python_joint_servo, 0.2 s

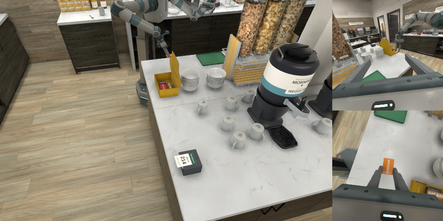R joints 22 106 -50 128 -84 37 -24, 396 -465 153, 28 30 -91, 72 -69 0, 39. L joints 35 33 -11 116 -69 76 -35, 524 101 377, 0 -98 -17, -100 0 3, 128. Torso joints 824. Base. Camera 1124 -2006 1110, -31 64 -70, 90 44 0
right.servo_j([0.383, 1.845, -0.873, 2.241, -1.470, 0.645, -0.411])
right.gripper.move(0.039)
left.servo_j([0.611, 0.583, -0.193, 2.018, -1.197, 1.319, -0.609])
left.gripper.move(0.128)
torso.move(0.824)
base.move(0.000, 0.000, 0.000)

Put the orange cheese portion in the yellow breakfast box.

right.servo_j([0.468, 1.934, -1.046, 2.100, -1.186, 0.600, -0.777])
right.gripper.move(0.037)
left.servo_j([0.613, 0.583, -0.194, 2.018, -1.198, 1.319, -0.607])
